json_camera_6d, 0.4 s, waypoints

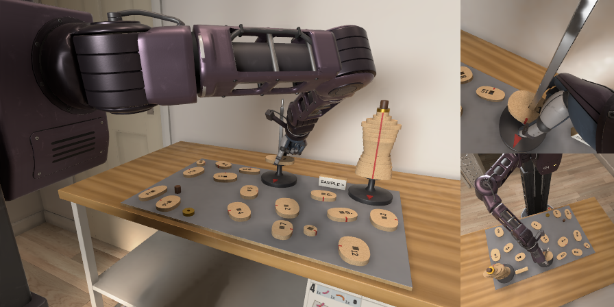R 155 12 856, -33 83 46, 47 -28 84, 48, tips 13 -2 104, 13 81 105, 5 37 61, -9 34 53, -18 33 47. Base. Camera 360, -1 -95 -31
{"arm": {"position": [0.155, 0.012, 0.856], "rotation": [-0.822, -0.488, 0.293, 0.466, -0.280, 0.839], "gripper": 0.048, "thumb": [0.013, -0.002, 0.104], "index": [0.013, 0.081, 0.105], "middle": [0.005, 0.037, 0.061], "ring": [-0.009, 0.034, 0.053], "little": [-0.018, 0.033, 0.047]}, "base": [0.000, 0.000, 0.000]}

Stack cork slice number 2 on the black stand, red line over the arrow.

{"arm": {"position": [0.159, 0.011, 0.852], "rotation": [-0.822, -0.488, 0.294, 0.466, -0.280, 0.839], "gripper": 0.048, "thumb": [0.013, -0.003, 0.105], "index": [0.013, 0.081, 0.105], "middle": [0.005, 0.037, 0.062], "ring": [-0.009, 0.034, 0.055], "little": [-0.018, 0.033, 0.049]}, "base": [0.000, 0.000, 0.000]}
